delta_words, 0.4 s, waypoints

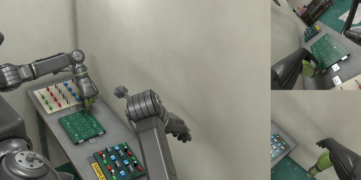R 111 631 616, 0 100 0, 74 0 68, 96, tips 15 -12 123, 21 106 124, 4 106 125, -13 107 122, -28 104 102. L -166 899 1080, 2 100 0, -55 1 83, 2, tips 18 -35 124, 17 -59 126, 6 -45 62, -10 -43 56, -22 -42 51. Base. Camera 940, 3 59 81, 100 -6 0

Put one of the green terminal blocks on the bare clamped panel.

R right 0 L right 1 down 4 cw 1 close 2t500484494i502516494m500500500r500501500l501501500 B500500500
